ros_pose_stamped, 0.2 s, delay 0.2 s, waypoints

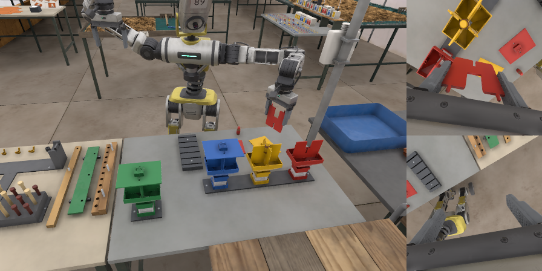R 301 -300 1317, 0 0 -100, 0 -100 0, 110. L 436 412 1111, -1 -1 -100, -73 -69 1, 81. Base. Camera 1296 199 1651, -79 -8 -61, -12 99 3
right_pose: {position: {x: 0.3010, y: -0.2998, z: 1.3167}, orientation: {x: -1.000, y: 0.001, z: -0.001, w: 0.000}}
right_gripper: {position: 0.1100}
left_pose: {position: {x: 0.4364, y: 0.4124, z: 1.1107}, orientation: {x: 0.918, y: -0.396, z: -0.003, w: 0.006}}
left_gripper: {position: 0.0813}
base: {forward: 0.0000, left: 0.0000, turn_left: 0.000}

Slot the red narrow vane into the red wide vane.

right_pose: {position: {x: 0.3021, y: -0.3004, z: 1.3171}, orientation: {x: -1.000, y: -0.002, z: -0.007, w: 0.001}}
left_pose: {position: {x: 0.4446, y: 0.5141, z: 1.1007}, orientation: {x: 0.849, y: -0.529, z: 0.000, w: 0.001}}
left_gripper: {position: 0.0713}
base: {forward: -0.0006, left: 0.0000, turn_left: 0.000}
